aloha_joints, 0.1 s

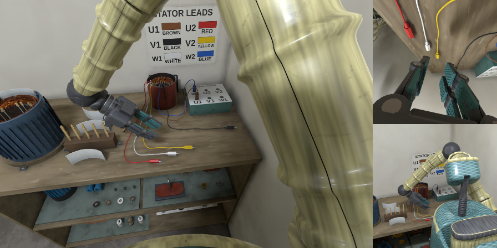R joints 139 -13 43 101 -44 -89 7, 576 56 116, -8 -74 -67, 90 -34 26, 32. Torso joints 514. Camera 133 -11 548, 72 -8 -68, -12 -99 0
[2.424, -0.232, 0.754, 1.771, -0.762, -1.551, 0.121, 0.28, 0.514]

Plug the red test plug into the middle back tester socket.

[2.359, -0.247, 0.815, 1.759, -0.816, -1.655, 0.071, 0.28, 0.515]
